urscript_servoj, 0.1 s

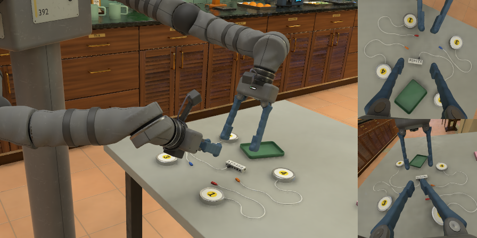R joints 38 25 -37 75 111 -72 136, 632 -49 91, 20 84 -50, 97 -23 1, 18. L joints 69 10 -64 39 -127 100 -111, 670 56 78, -11 -40 -91, -97 24 1, 77. Camera 979 -865 534, -44 81 -39, 87 48 3
servoj([0.6667, 0.4354, -0.6373, 1.3098, 1.9307, -1.2627, 2.3798]) # right
rq_move(218) # right
servoj([1.2025, 0.1681, -1.1174, 0.6888, -2.2125, 1.7445, -1.9401]) # left
rq_move(96) # left

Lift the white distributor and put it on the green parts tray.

servoj([0.6683, 0.4141, -0.6395, 1.2831, 1.9157, -1.2444, 2.3716]) # right
servoj([1.1924, 0.1293, -1.1166, 0.6219, -2.2116, 1.7014, -1.9556]) # left
